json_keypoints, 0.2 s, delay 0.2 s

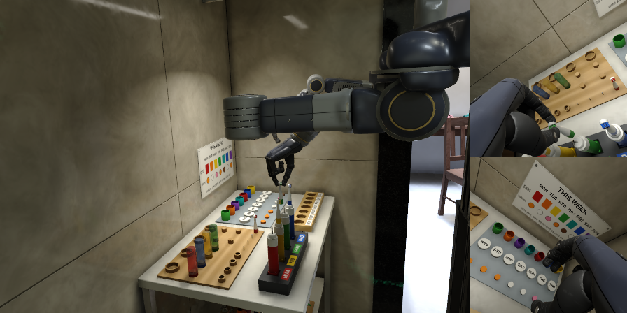R 441 -420 304, 0 0 -100, 100 -1 0, 50, tips 15 15 124, 23 79 125, 7 79 125, -10 40 66, -21 39 60. L 383 -75 244, 1 0 -100, -99 -17 -1, 0, tips 15 -37 124, 16 -56 126, 7 -44 64, -9 -41 57, -21 -41 51. Base. Camera 154 843 545, 36 -90 -23, -93 -36 -6
{"right": {"points": [440.8, -420.0, 424.1, 405.9, -419.1, 304.2, 475.5, -420.0, 304.1], "thumb": [14.7, 14.6, 124.4], "index": [23.5, 79.4, 125.2], "middle": [6.6, 79.1, 125.4], "ring": [-10.0, 40.2, 66.0], "little": [-21.1, 38.9, 59.6]}, "left": {"points": [382.6, -74.5, 363.5, 373.4, -76.4, 243.5, 393.1, -73.1, 243.6], "thumb": [15.0, -37.2, 124.0], "index": [16.3, -56.2, 125.6], "middle": [6.7, -44.1, 64.2], "ring": [-9.5, -40.7, 57.0], "little": [-21.5, -40.9, 51.2]}, "base": [0.0, 0.0, 0.000]}

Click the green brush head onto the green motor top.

{"right": {"points": [441.2, -420.0, 424.3, 406.0, -419.1, 304.4, 475.8, -420.0, 304.2], "thumb": [14.8, 14.4, 124.4], "middle": [6.6, 79.2, 125.3], "ring": [-10.1, 40.3, 65.4], "little": [-21.7, 39.6, 58.8]}, "left": {"points": [370.3, -71.9, 360.0, 360.7, -74.1, 240.0, 380.3, -70.4, 240.0], "thumb": [18.1, -51.2, 119.0], "index": [19.0, -42.1, 119.5], "middle": [6.7, -44.8, 63.4], "ring": [-10.2, -43.3, 55.3], "little": [-21.1, -40.9, 51.1]}, "base": [0.1, 0.1, 0.000]}
